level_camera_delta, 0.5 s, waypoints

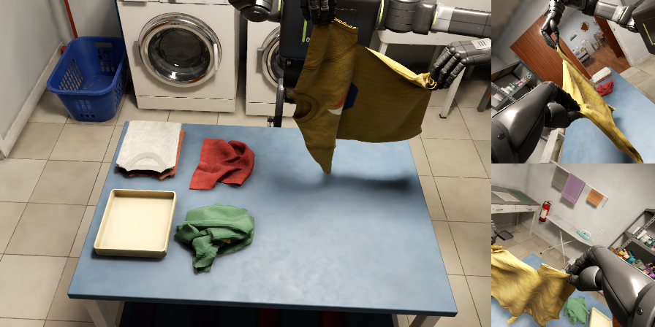R 187 506 922, 22 95 -23, 13 -26 -96, 0, tips 15 42 125, 22 52 126, 4 50 127, -12 47 122, -28 49 109. L 477 655 908, -43 90 -2, 90 43 5, 0, tips 15 -43 124, 22 -55 127, 5 -51 125, -13 -47 122, -28 -49 109. Base. Camera 1034, 1 73 69, 100 -2 0

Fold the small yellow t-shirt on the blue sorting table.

R478519528502496485500t507546470i496472485m502483490r500500500 L504473526t506456471i497528486m500513493r500500500l500500500 B500500500
